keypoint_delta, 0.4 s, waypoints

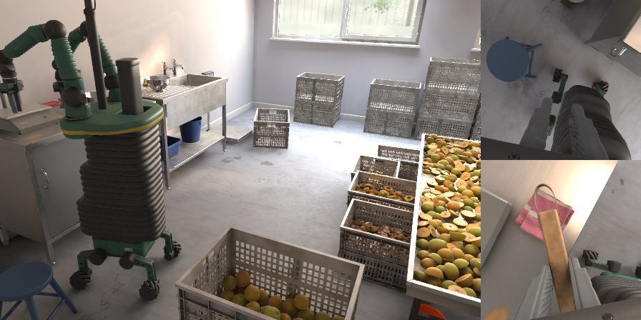R -1098 600 2270, -5 98 19, 97 0 24, 22. L -1134 509 1805, 1 100 0, 14 -1 99, 24. Base. Camera 1663, 1 39 92, 100 -1 0

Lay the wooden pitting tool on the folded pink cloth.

R464581564522500505479500494 L499500499501500501501500501 B500500500
